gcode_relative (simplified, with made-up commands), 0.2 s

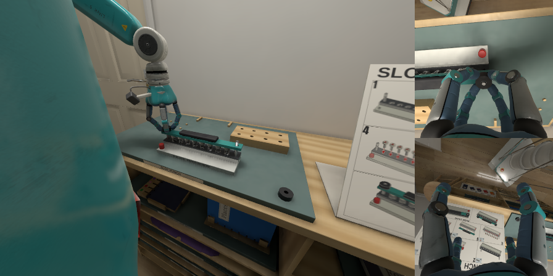R 383 -167 317, 0 0 -100, 0 100 0, 126, tips 0 -73 123, 72 0 123, 0 72 123, -72 0 123. L 254 482 90, 2 0 -100, -94 33 -2, 23, tips 0 18 123, 19 0 122, 0 -18 123, -18 0 123. Base. Head 55 28. Camera 128 75 265, 51 72 -47, 82 -57 0

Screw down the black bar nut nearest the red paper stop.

T2 G91 G1 X0.0 Y-0.1 Z0.5 A0.0 B0.0 C0.0 S26.6
T2 M100 (thumb) 0.0 4.7 0.9
T2 M100 (index) 4.7 0.0 1.0
T2 M100 (middle) 0.0 -5.3 1.3
T2 M100 (ring) -5.4 0.0 1.3
